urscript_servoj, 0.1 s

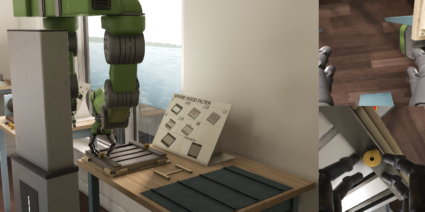R joints -66 19 20 60 136 124 63, 285 258 57, 0 0 -100, -76 65 0, 35, tips 19 -26 146, 18 25 146, -18 24 146, -18 -24 146. L joints 62 -15 64 65 119 149 133, 269 553 148, 0 0 -100, -23 -97 0, 126, tips 18 74 147, 18 -74 147, -18 -74 147, -18 74 147. Torso joints 795. Base. Camera -679 -1223 626, 65 74 -20, 75 -66 0
servoj([-1.1496, 0.3392, 0.3476, 1.0557, 2.3819, 2.1672, 1.1032]) # right
rq_move(183) # right
set_thumb([0.019, -0.026, 0.146]) # right
set_index([0.018, 0.025, 0.146]) # right
set_middle([-0.018, 0.024, 0.146]) # right
set_ring([-0.018, -0.024, 0.146]) # right
servoj([1.0813, -0.2704, 1.1203, 1.1303, 2.0728, 2.6066, 2.3294]) # left
rq_move(0) # left
set_thumb([0.018, 0.074, 0.147]) # left
set_index([0.018, -0.074, 0.147]) # left
set_middle([-0.018, -0.074, 0.147]) # left
set_ring([-0.018, 0.074, 0.147]) # left
set_torso([0.795])
set_base([0.000, 0.000, 0.0000])

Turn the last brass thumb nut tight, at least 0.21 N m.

servoj([-1.1642, 0.3127, 0.3973, 1.0278, 2.3983, 2.1515, 0.6050]) # right
rq_move(184) # right
set_index([0.018, 0.025, 0.147]) # right
set_middle([-0.018, 0.024, 0.147]) # right
set_ring([-0.018, -0.025, 0.146]) # right
set_base([0.000, 0.000, 0.0002])
